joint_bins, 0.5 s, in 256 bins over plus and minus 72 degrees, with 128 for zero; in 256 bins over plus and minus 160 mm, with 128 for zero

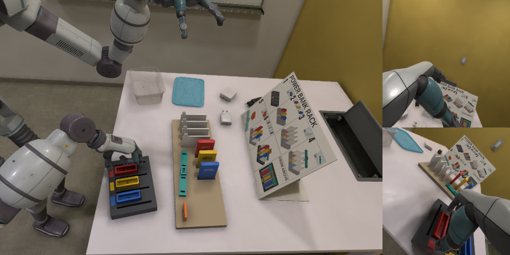R joints 51 38 -57 125 21 -82 37, 570 -49 71, 6 -12 -99, 90 44 0, 61, tips 21 2 153, 21 114 155, 9 55 92. L joints 53 24 4 124 24 -84 67, 752 288 493, 64 -55 -53, -73 -64 -22, 119, tips 21 14 152, 30 -130 154, 6 -130 154. Torso joints 515. Base. Camera 845 -520 876, -7 67 -74, 97 20 10

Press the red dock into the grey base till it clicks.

133 128 130 132 133 122 128 132 128 128 128 128 128 128 128 128 128 128 128 128 128 128 128 128 255 128 128 128 128 128 128 128 128 128 128 128 128 128
